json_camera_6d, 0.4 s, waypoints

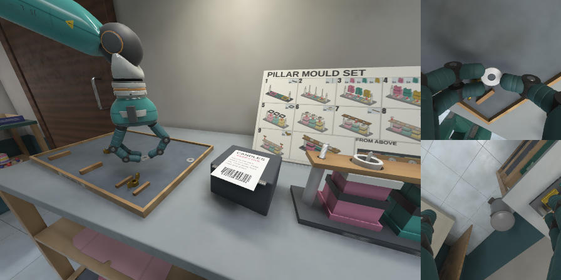R 400 -36 -163, 0 93 37, -42 -34 84, 126, tips 0 -75 146, 12 74 147, -12 74 147. L -163 46 347, 1 93 37, 95 -13 30, 15, tips 0 18 130, 12 -14 131, -12 -14 131. Base. Head 40 22. Camera 223, 0 -93 -37
{"right": {"position": [0.400, -0.036, -0.163], "rotation": [-0.906, 0.159, -0.391, -0.422, -0.339, 0.841], "gripper": 0.126, "thumb": [0.000, -0.075, 0.146], "index": [0.012, 0.074, 0.147], "middle": [-0.012, 0.074, 0.147]}, "left": {"position": [-0.163, 0.046, 0.347], "rotation": [-0.324, -0.348, 0.880, 0.946, -0.126, 0.298], "gripper": 0.015, "thumb": [0.000, 0.018, 0.130], "index": [0.012, -0.014, 0.131], "middle": [-0.012, -0.014, 0.131]}, "base": [0.000, 0.000, 0.000], "head": [0.700, 0.382]}

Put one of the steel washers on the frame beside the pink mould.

{"right": {"position": [0.401, -0.036, -0.163], "rotation": [-0.906, 0.158, -0.392, -0.422, -0.339, 0.841], "gripper": 0.126, "thumb": [0.000, -0.075, 0.146], "index": [0.012, 0.074, 0.147], "middle": [-0.012, 0.074, 0.147]}, "left": {"position": [-0.041, 0.006, 0.289], "rotation": [-0.442, -0.327, 0.835, 0.897, -0.162, 0.411], "gripper": 0.000, "thumb": [0.000, 0.013, 0.127], "index": [0.012, -0.010, 0.129], "middle": [-0.012, -0.009, 0.129]}, "base": [0.000, 0.000, 0.000], "head": [0.699, 0.382]}
